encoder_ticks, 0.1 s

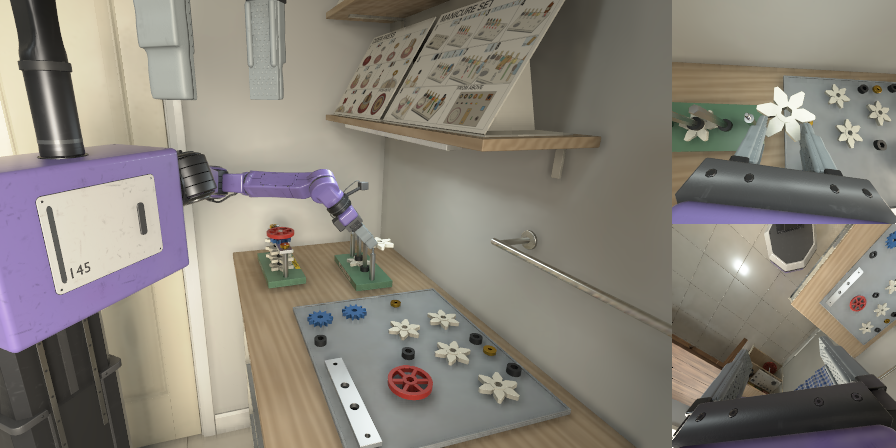R joints 157 -1 16 49 48 -139 66, 509 -166 581, 0 0 -100, 0 100 0, 94. L joints 111 129 68 123 38 67 13, 372 610 182, 56 32 -76, 50 -86 0, 46. Torso joints 834. Base. Camera 702 -416 572, -37 88 -30, 92 39 1
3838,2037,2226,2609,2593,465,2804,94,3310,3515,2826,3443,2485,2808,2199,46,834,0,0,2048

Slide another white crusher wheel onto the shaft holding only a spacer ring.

3838,2037,2226,2609,2593,466,2804,94,3299,3537,2862,3448,2404,2887,2292,36,834,0,0,2048
